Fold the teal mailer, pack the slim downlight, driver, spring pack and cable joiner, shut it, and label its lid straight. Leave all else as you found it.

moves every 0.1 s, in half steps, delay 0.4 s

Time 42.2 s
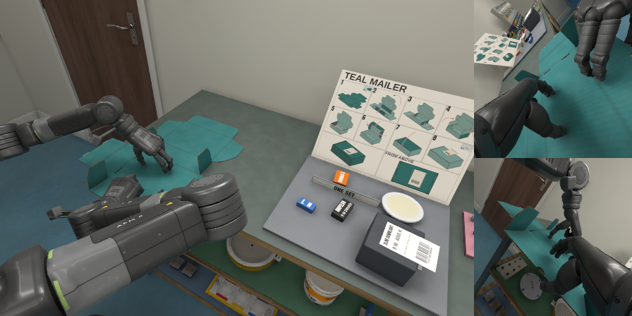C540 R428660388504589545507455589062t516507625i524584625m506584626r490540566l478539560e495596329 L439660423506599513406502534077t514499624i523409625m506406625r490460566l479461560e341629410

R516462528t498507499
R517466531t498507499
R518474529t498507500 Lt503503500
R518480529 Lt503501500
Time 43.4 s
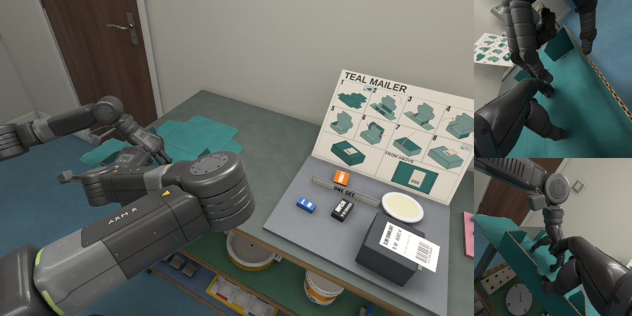C540 R435644399504589545507455589062t516507624i524585625m506584626r490540566l478539560e498582325 L438660423506599513406501534083t513504624i524402625m506410625r490460564l479461558e341629410

Rt498509499 Lt502493501i500507501m500497500r500499498
Lt502494501i500506501l500499499
Re505516496 Lt502495501m500497500r500499501l500500501
Re515546486 Li500505501r500500503l500500502
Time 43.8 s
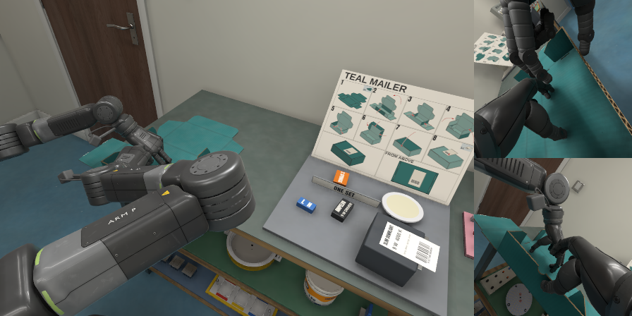C540 R435643400504589545507455589060t515509625i524585625m506584626r490540566l478539560e498582324 L438660423506599513406501534082t513503624i524402625m506411625r490460561l479460555e341629410

Re518572481 Ll500501503
Re515582479 Lt502494501i500506501
Rt499507500e511582478 Lt502491501m500502500l501500500
Re505582480 Lt502490501i500507501r500499499l501499499
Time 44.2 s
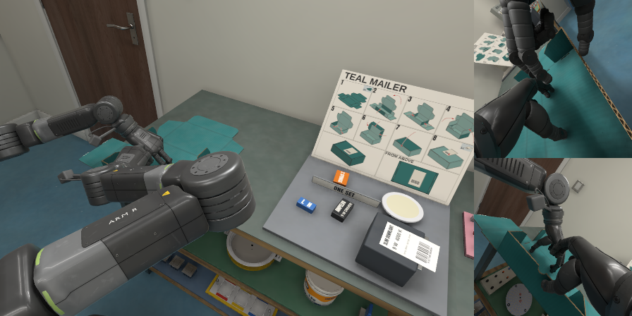C540 R435643400504589545507455589059t515510624i524585625m506584626r490540566l478539560e498583324 L438660423506599513406501534084t514504624i524402624m506408625r490459559l478460554e341629410

Rt499506500e501582479 Lr500499498l501499498
Re495584481 Lt502492501
Re491582480 Lt502493501i500506501m500499500l500500499
Rt499506500e485582482 Lt502494501
